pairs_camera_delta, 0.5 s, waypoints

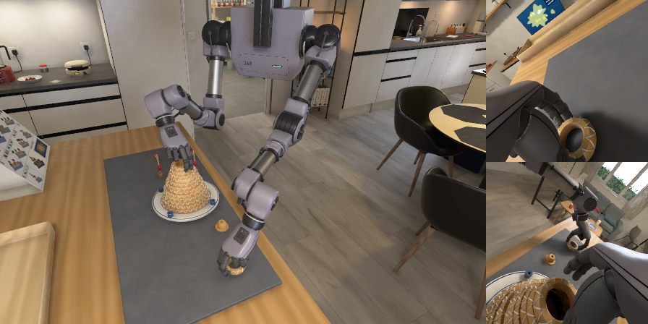R -218 -1 1029, 1 85 53, 59 42 -69, 83, tips 15 -2 124, 25 96 125, 5 96 125, -11 40 66, -27 37 59. L -26 299 848, -1 85 53, 70 -37 61, 55, tips 15 -9 124, 23 -79 125, 5 -79 125, -12 -41 58, -27 -38 53. Base. Camera 1583, 1 -85 -53

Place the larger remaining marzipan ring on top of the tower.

R: position x=-54 y=-33 z=+4 rotation rx=+0.1 ry=+5.7 rz=+3.3 grip=+1 thumb thumb_x=+0 thumb_y=+0 thumb_z=+0 index index_x=+0 index_y=+0 index_z=+0 middle middle_x=+0 middle_y=-1 middle_z=+0 ring ring_x=+0 ring_y=+0 ring_z=-1 little little_x=+0 little_y=+0 little_z=+0 | L: position x=-19 y=-68 z=-25 rotation rx=-0.2 ry=+7.5 rz=+4.7 grip=-15 thumb thumb_x=+1 thumb_y=-11 thumb_z=-1 index index_x=+0 index_y=+6 index_z=-1 middle middle_x=+0 middle_y=+5 middle_z=-1 ring ring_x=+0 ring_y=-1 ring_z=-1 little little_x=+0 little_y=-1 little_z=-1 | base forward=+0 left=+0 turn_left=+0.0
